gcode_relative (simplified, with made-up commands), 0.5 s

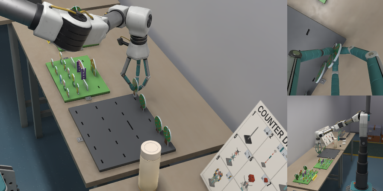R 661 -190 54, 0 0 -100, 99 -11 0, 5, tips 0 -11 200, 8 4 200, -5 4 200. Base. Camera -99 -1442 1124, 43 67 -60, 86 -50 5

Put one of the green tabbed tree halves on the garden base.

G91 G1 X-19.0 Y88.7 Z50.1 A0.0 B0.0 C0.0 S44.8
M100 (thumb) 0.0 28.0 -13.5
M100 (index) -33.7 -19.9 -19.7
M100 (middle) 34.3 -19.8 -19.7
